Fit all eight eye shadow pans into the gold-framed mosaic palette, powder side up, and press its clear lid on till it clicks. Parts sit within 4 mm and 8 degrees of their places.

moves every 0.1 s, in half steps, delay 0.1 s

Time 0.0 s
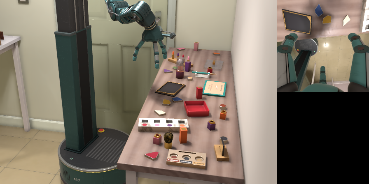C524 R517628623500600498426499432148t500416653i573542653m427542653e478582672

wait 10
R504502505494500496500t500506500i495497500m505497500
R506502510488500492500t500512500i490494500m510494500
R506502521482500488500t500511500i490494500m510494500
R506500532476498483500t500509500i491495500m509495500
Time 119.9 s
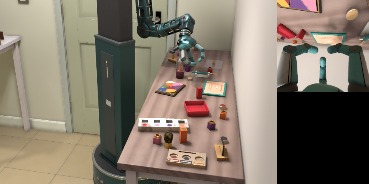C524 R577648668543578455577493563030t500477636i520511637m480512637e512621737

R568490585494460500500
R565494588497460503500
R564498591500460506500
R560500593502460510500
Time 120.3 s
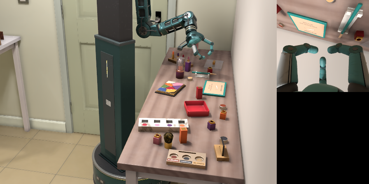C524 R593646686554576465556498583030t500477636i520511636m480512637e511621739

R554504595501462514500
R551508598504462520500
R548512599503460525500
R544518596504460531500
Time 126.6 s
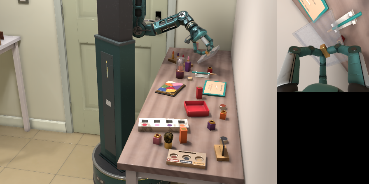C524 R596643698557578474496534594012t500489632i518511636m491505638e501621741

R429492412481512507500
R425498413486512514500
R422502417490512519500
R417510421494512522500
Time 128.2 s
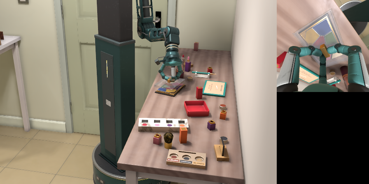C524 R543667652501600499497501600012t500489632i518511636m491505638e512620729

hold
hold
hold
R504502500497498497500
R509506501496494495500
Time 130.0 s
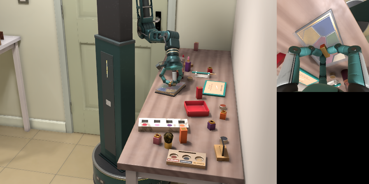C524 R545672652503600499494501600012t500489632i518511636m491505638e512620729

R500508500
R500512500
R500516500m512493491
R500518500
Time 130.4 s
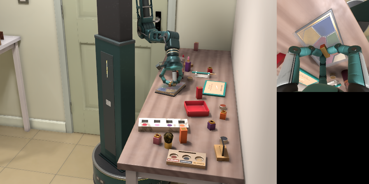C524 R545672652503600498494502600012t500489632i519511636m491505637e512620729

hold
Ri488493495
hold
Rm511494493
hold
R500510500
R500506500
R500502500
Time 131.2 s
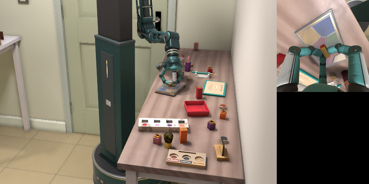C524 R545673652502600498494502600012t500489632i519511635m491505637e512620729

R500498500
R500496500i488493494m511494492
R500496500t500501499i488493493
R500496500m512494491
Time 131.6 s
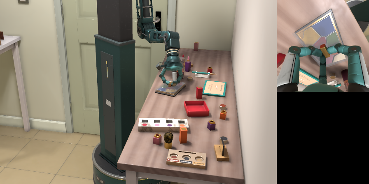C524 R545672652502600499494501600012t500489632i519511637m491505638e512620729

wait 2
Ri494496497m506497496
Rt500500501i499500500m500500499
Rt500499500i501500500m499500500
Rt500498500i501501500m499501500
Rt500497499i502501499m499501499
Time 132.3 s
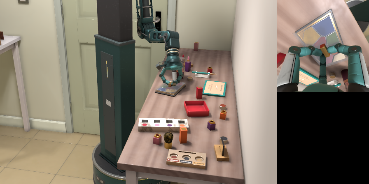C524 R545672652503600499494501600014t500489633i519511637m490506639e512620729

Rt500497500i502501499m498501499
Rt500492502i506503499m492505499
Rt500492503i504502500m490506499
Rt500493503i501501500m492504499
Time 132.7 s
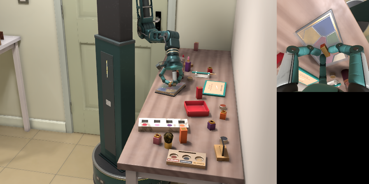C524 R545672652503600499494501600021t500484633i522513637m487507638e512620729

Ri498499500
R500498500i497498500
R500494500t500499501i496498500
R500488500
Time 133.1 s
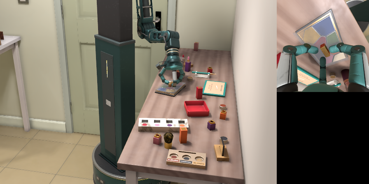C524 R545672652503600499494501600032t500477636i523513637m480512637e512620729

R500480500
R500470500499502498500t500494500i505503500m495503500
R498462501497504499500t500489502i510506503m490506503
R497458503492512497500t500487508i514508510m486508510
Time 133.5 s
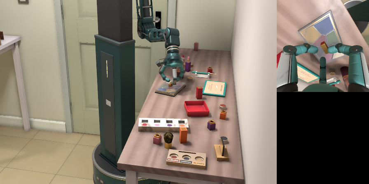C524 R545667652503600498494502600033t500476636i521512637m479512637e512620729

R498458505484526491500t500488510
R497456510474538484500
R495450515470546479500
R492446518471550475500t500497502i500500501
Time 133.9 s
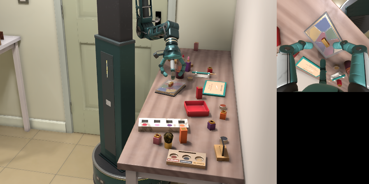C524 R544658653508599486513513598064t500460646i535520646m465520646e510620734

R489448521471550470500t500500501
R489454526472548468500t500501500
R488462529477542468500t500501499
R489472528480534471500
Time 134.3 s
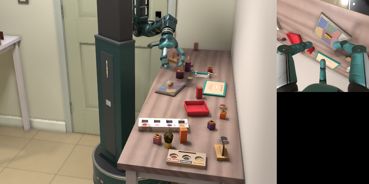C524 R542647657518590460551526582065t500459648i535520647m465520647e503621744

R489482526484528476500
R492490523490520480500
R494496517495510487500
R495502510498504494500
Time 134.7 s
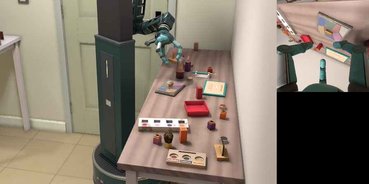C524 R540642662524580445571524566065t500460647i535520647m465520647e496619751

R498502505
hold
R500500500
hold
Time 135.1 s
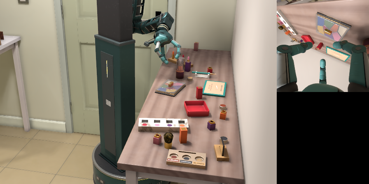C524 R540642663525579443573523564065t500460647i535520647m465520647e494619753

hold
hold
hold
hold
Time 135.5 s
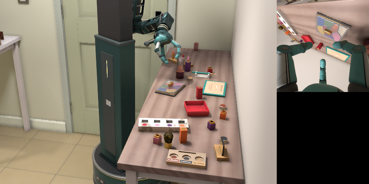C524 R540642663525579444573523564065t500460647i535520647m465520647e494619753

hold
hold
hold
hold
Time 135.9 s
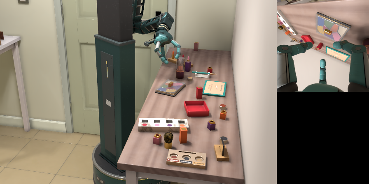C524 R540642663525579444573523564065t500460647i535520647m465520647e494619753

done
